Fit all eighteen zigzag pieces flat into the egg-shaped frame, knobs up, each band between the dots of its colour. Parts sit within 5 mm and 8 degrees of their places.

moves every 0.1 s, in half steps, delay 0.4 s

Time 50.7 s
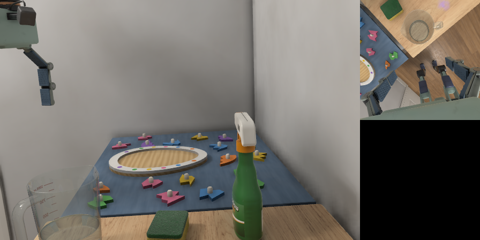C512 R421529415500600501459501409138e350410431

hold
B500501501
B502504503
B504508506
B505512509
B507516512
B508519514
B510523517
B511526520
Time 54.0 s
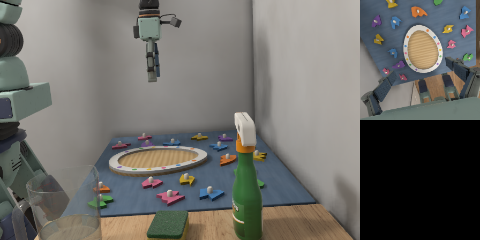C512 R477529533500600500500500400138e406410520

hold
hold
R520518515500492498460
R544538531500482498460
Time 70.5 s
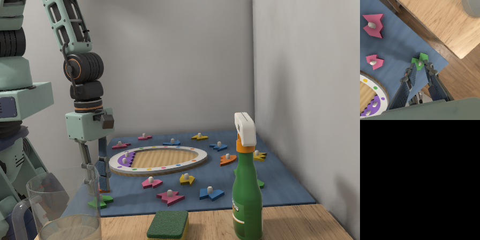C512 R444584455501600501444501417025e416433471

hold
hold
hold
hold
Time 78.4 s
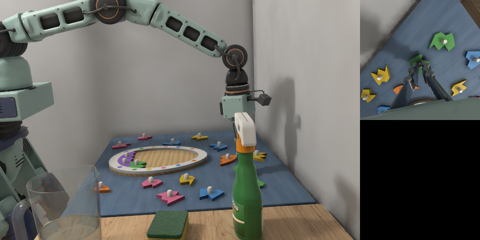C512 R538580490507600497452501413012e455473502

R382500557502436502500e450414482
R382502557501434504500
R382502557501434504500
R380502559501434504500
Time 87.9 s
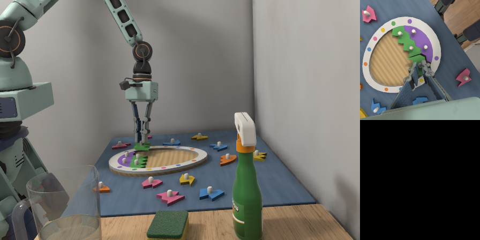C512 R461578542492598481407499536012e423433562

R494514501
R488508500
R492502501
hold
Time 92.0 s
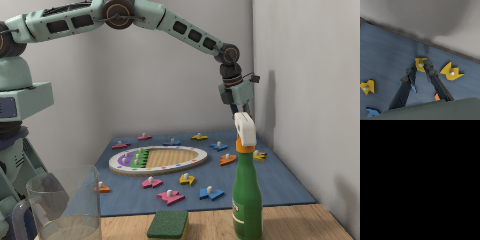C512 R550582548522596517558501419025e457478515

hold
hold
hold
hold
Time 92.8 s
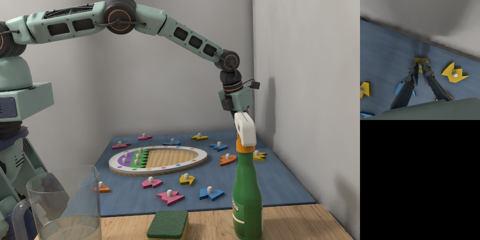C512 R550585548522596517558501419012e458480516

R474444500500516500500
R443462500500530500500e474402496
R413482499500546500500e463388515
R389492497500560502500e455386546
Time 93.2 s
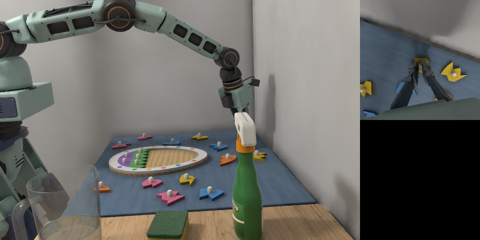C512 R550581548523596517558501418012e457478515

R377500498500566502500
R377500498498564502500
R377500498499566504500
R381500498499566504500
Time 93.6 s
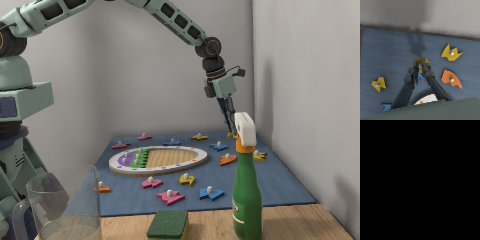C512 R532574548528596509528501404012e449451519

R379502498499566504500
R379500500498566502500
R379500500498566502500
R383504500500564502500
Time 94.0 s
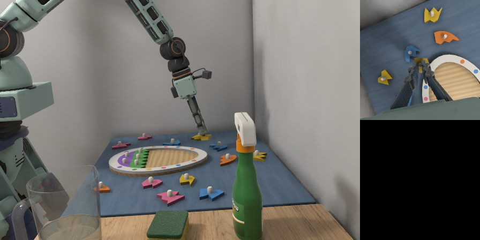C512 R506574547528596496479501402012e436436539

R399514499499554504500
R425522499497540504500
R460518500498520502500
R488508500500506502500
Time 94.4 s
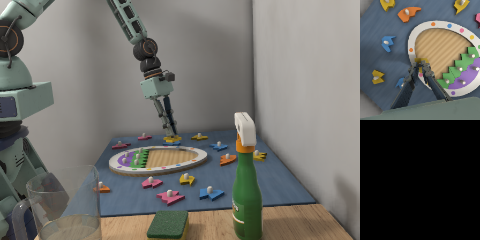C512 R480574546522596483436502424012e422430558

hold
hold
R500516502
R500530502
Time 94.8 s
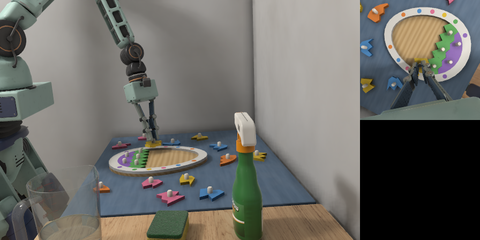C512 R469577546517596479422500437012e419431565

R502530502
R500522502
R493514503
R489508504
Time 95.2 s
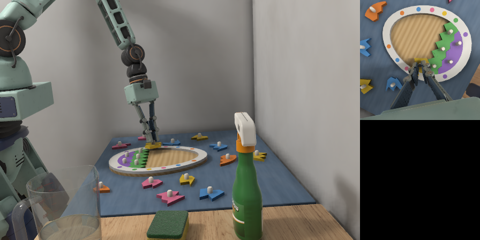C512 R469581546517596479422500437012e421434566

hold
hold
hold
R500500500500500500513
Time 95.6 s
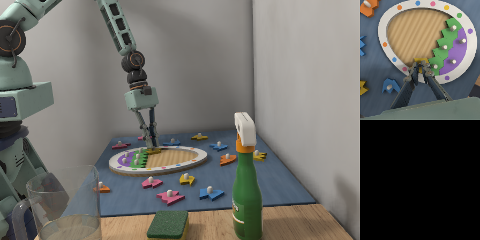C512 R468584546517596479422500437012e422436567

hold
hold
hold
hold
hold
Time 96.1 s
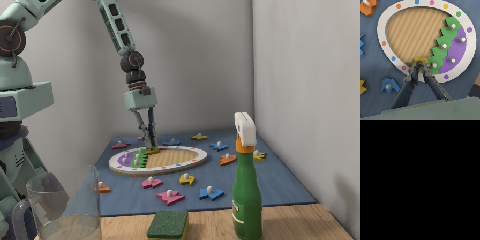C512 R468584547517596479423500437016e422436568

R500480500
R501460496502498500500
R510464473504488503500
R524482445503476505500
R535494418505462507500
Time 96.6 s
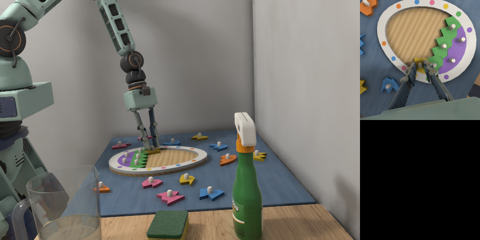C512 R468584547517596479423500437025e421435567

R539498403509454509500e551488360
R544500393508452511500e545498347
R547500392506450511500e535506350
R548500386506446513500e526516354
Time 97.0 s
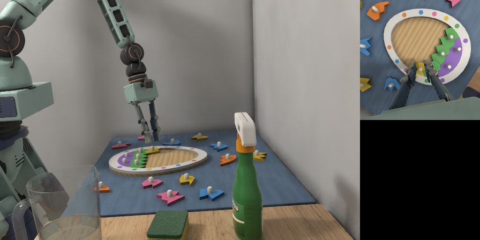C512 R472577539517597483431500427025e426429551

R548502382506444513500e518528357
R548502380504444513500e512538366
R548500380502444514500e509546384
R542508393500452512500
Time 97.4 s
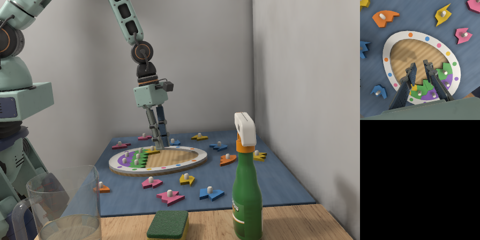C512 R482577516513599494463500407025e434430519

R533522416499462508500
R522522449499476504500
R509510479498490502500
R501502496498498500500
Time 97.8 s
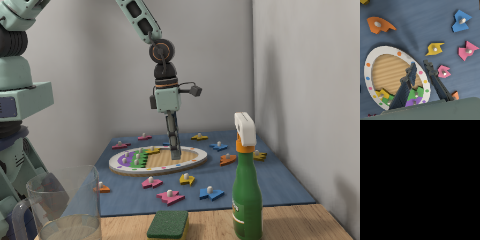C512 R494577491504600501504501400025e437440494

hold
hold
R502508500
R502520502
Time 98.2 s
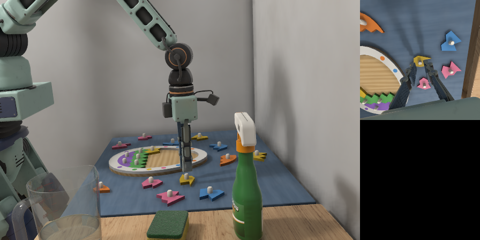C512 R497581482500600501518501402025e439445489

R500526500
R500524500
R500516500
R500508500500500500475
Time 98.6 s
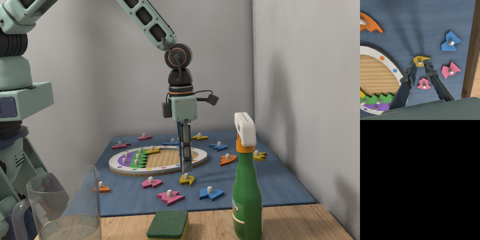C512 R497582482500600501518501402025e440447489

hold
hold
hold
hold
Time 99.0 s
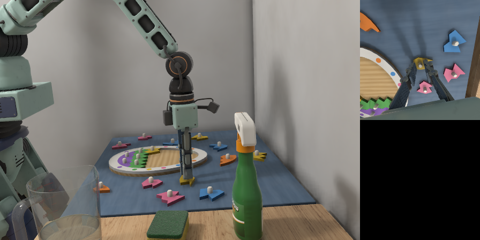C512 R498586482500600501518501402025e441449489

hold
hold
hold
hold
R500484500
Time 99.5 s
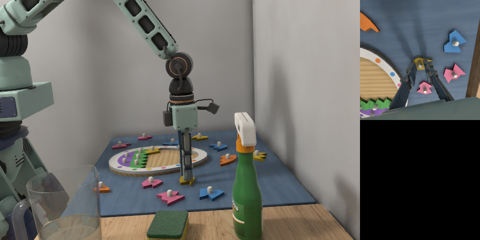C512 R497586482500600501518501402018e441449489

R500454500
R491442517500508500500
R477450543500522500500
R464470577500538500500
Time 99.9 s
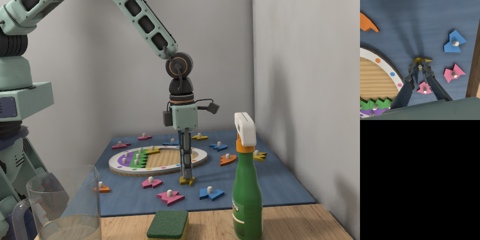C512 R497586482500600501518501402012e441448489

R452486604500552500500
R444498615500558502500
R442500619500560502500
R442500619502562502500
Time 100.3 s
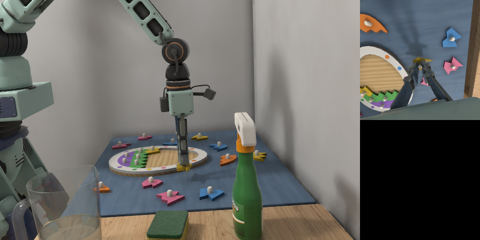C512 R494575488501600501507500400012e436438497

R444500619502562500500
R450508604502554500500
R459518583500542502500
R476518551500526502500
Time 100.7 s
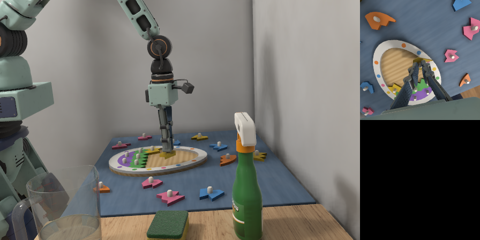C512 R481575513501600500464500407012e434430517

R491510521
R498502502502502500500
hold
R500500500
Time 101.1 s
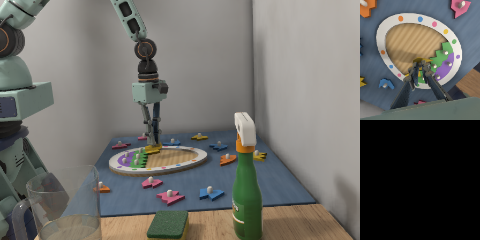C512 R471577533500600500433500426012e432429532

R500510500
R500524500
R502530500
R502524500
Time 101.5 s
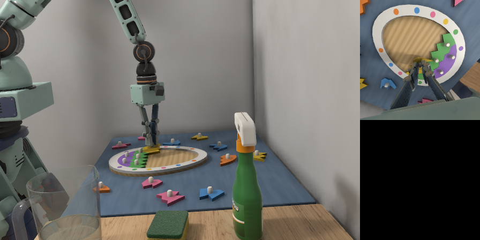C512 R470578534500600501431500428012e432429532

R498516500
R494510501
R492504501
hold
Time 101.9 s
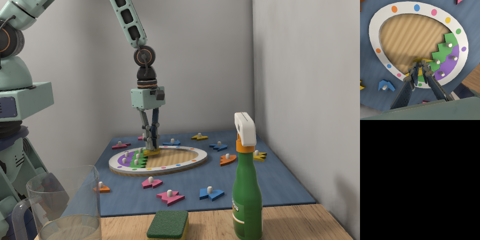C512 R470583535499600501431500428012e436433532

hold
R500502500500500500513
hold
hold
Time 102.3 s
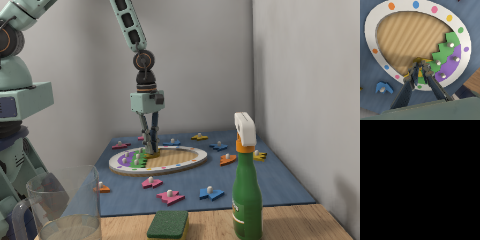C512 R469584535500600501431500428012e436433532

R500500500
hold
hold
R500496500
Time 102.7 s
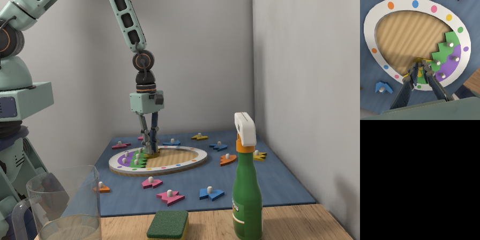C512 R469584535500600501431500428025e436433532

R500478500
R504462499500498500500
R529464494498488498500
R560478489497476495500
R591492483495462493500
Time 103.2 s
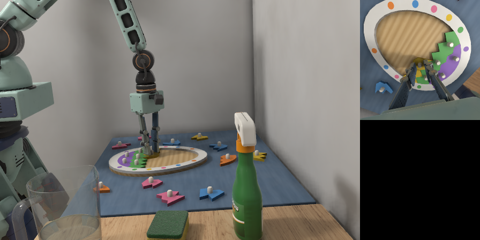C512 R469584535500600501431500428025e435432532

R612498481493452491500
R622500480494448489500
R624500480494448487500
R625502478496450487500
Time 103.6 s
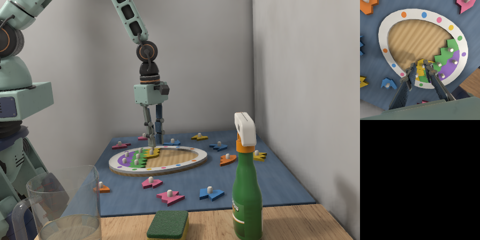C512 R476577534502600500438501421025e433430531

R624502480498448488500
R625500478500448486500
R624500480502448486500
R626500481502448486500
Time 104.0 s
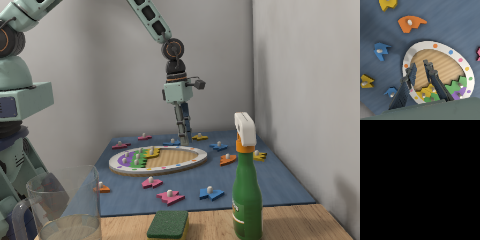C512 R505577529511599498476500403025e443441525

R622504482502450486500
R601510485504456486500
R574518489503468490500
R541514494503484494500
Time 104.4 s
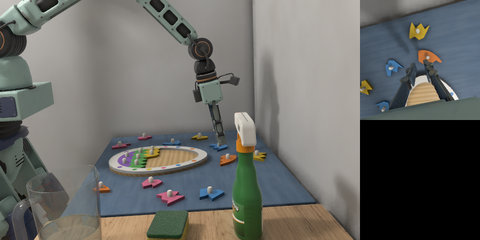C512 R532577525519598504515501401025e451457513

R514506500501494496500
hold
hold
R498514502
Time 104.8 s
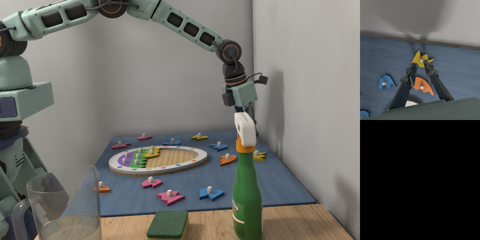C512 R552579522524596512542501409025e456475508

R498524500
R500528500
R502524500
R500514502
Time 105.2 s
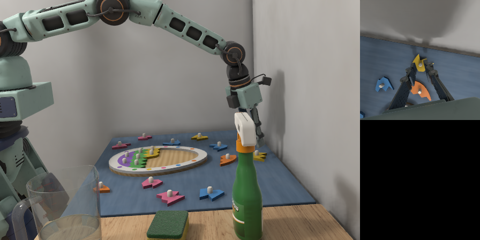C512 R553580522525596513544501410025e456475507

R500506500500500500475
hold
hold
hold
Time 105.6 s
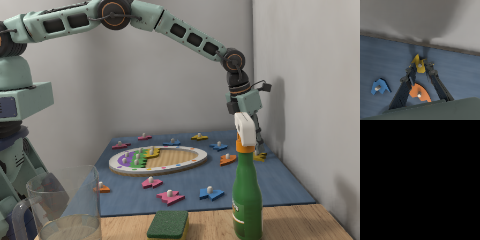C512 R553585522525596513543501410025e457479508

hold
hold
R500496500
R500470500
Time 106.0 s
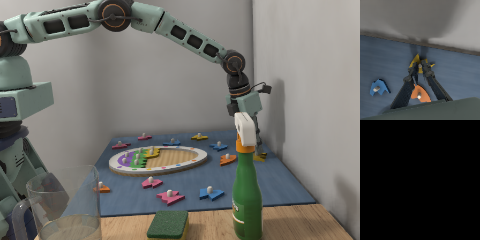C512 R553586522525596513543501410012e457479508

R496446499500504500500
R476444498500524500500
R452460495500550500500
R425480491500574500500
